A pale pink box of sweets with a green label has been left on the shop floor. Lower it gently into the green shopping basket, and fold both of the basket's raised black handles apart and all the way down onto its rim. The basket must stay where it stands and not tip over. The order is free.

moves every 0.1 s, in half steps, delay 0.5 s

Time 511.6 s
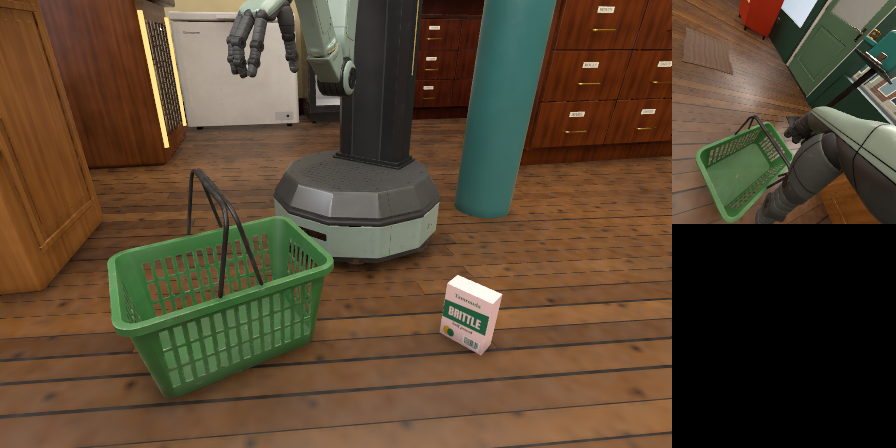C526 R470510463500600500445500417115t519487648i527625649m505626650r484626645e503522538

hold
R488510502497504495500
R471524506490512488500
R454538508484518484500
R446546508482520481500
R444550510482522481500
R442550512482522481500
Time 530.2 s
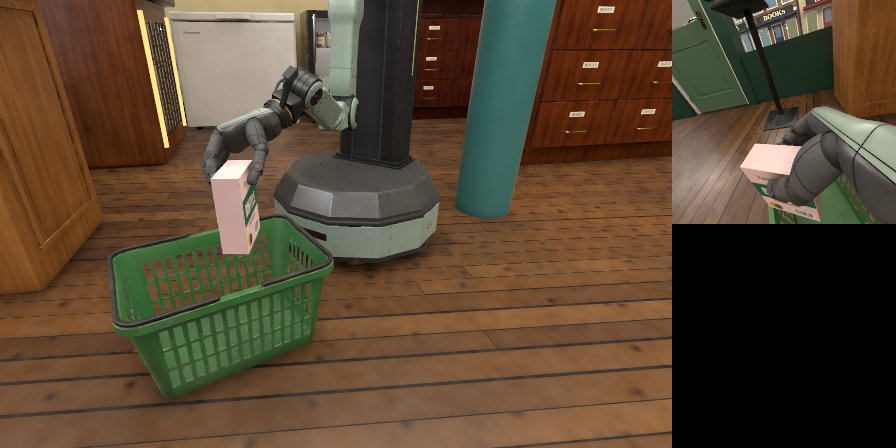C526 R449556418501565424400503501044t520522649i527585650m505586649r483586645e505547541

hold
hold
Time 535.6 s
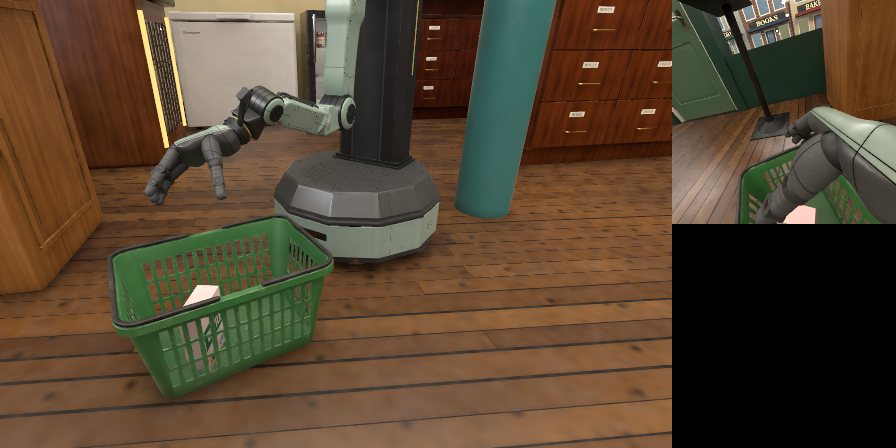C526 R430563423496565424400500506115t519487648i528626649m505625650r484626646e503547542

hold
hold
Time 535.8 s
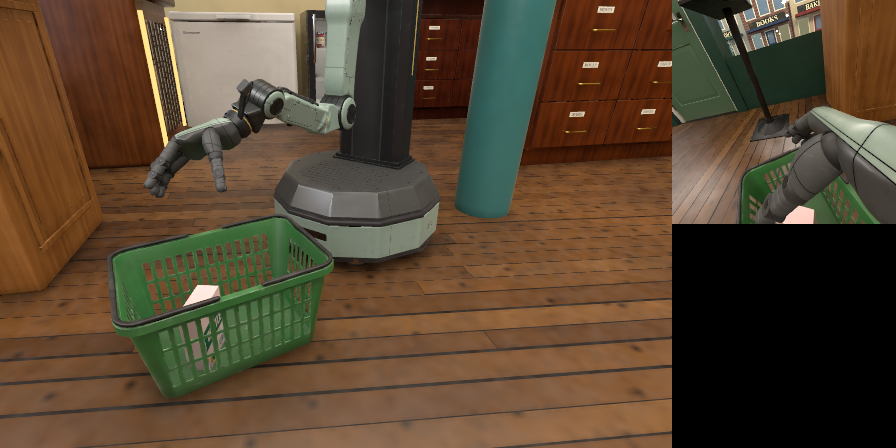C526 R430561424496565424400500505115t519487648i528626649m505625650r484626646e503547542

hold
hold
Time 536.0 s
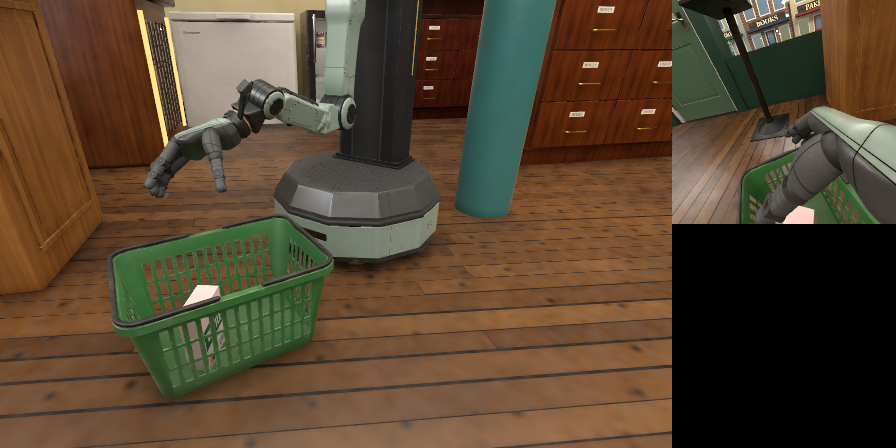C526 R430561424496565424400500505115t519487648i528626649m505625650r484626646e503547542

hold
hold
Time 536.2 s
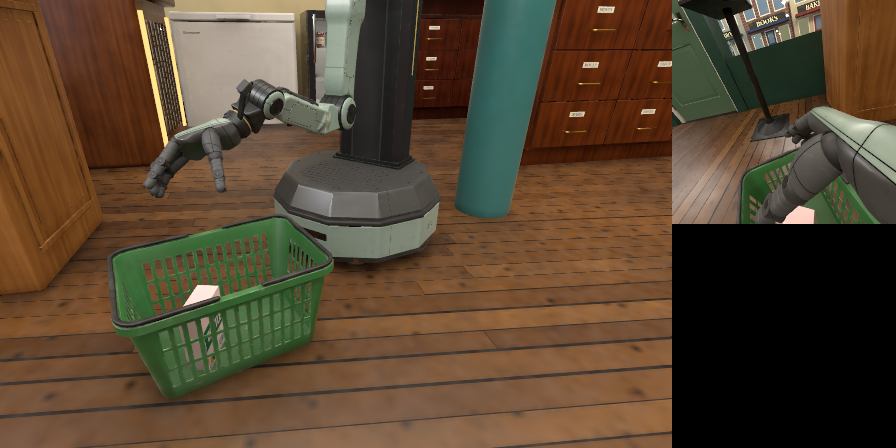C526 R430561424496565424400500505115t519487648i528626649m505625650r484626646e503547542

hold
hold
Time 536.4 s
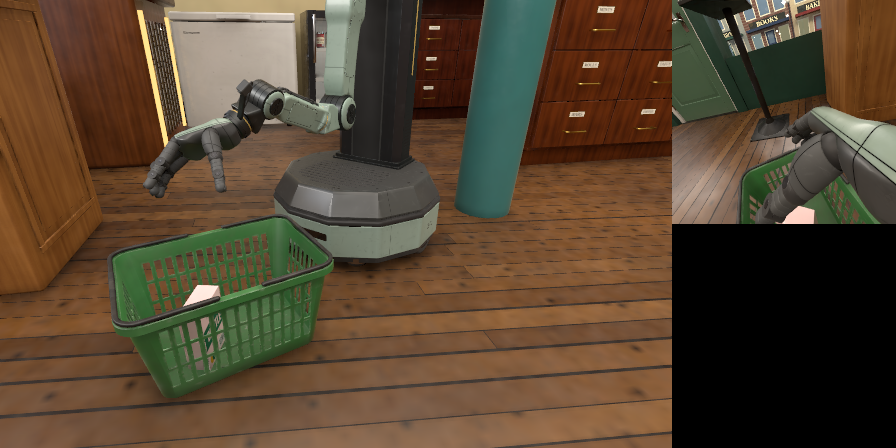C526 R430561424496565424400500505115t519487648i528626649m505625650r484626646e503547542

hold
hold
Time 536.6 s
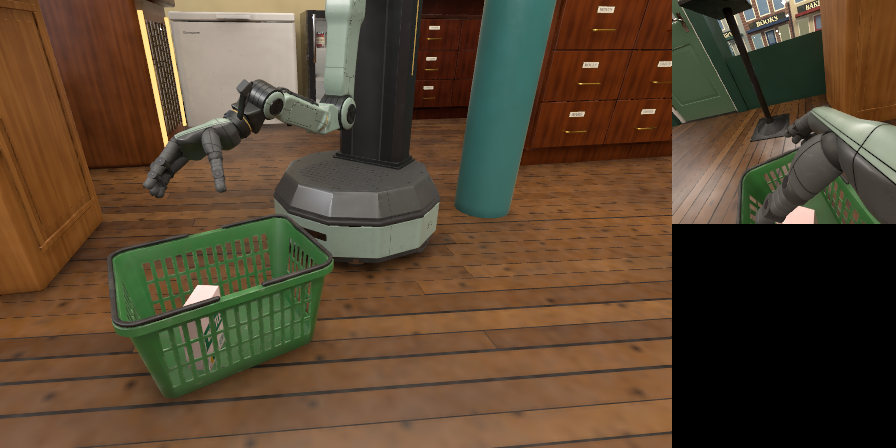C526 R430561424496565424400500505115t519487648i528626649m505625650r484626646e503547542

done
